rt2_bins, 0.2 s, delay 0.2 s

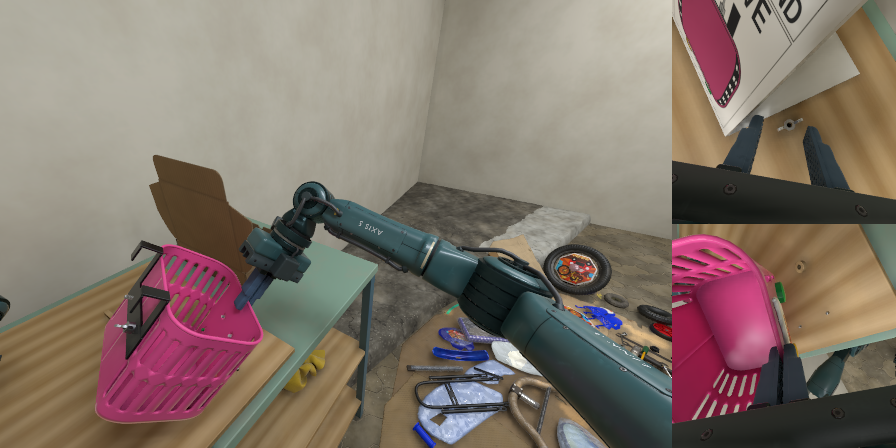R 484 98 162, -30 63 -72, 31 -65 -70, 2. L 422 557 54, -13 53 -83, 98 21 -2, 43. Base. Camera 120 -12 504, 87 -12 -48, -13 -99 0

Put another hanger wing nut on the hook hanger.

0 128 128 128 128 128 128 255 130 129 123 127 129 109 172 128 128 128
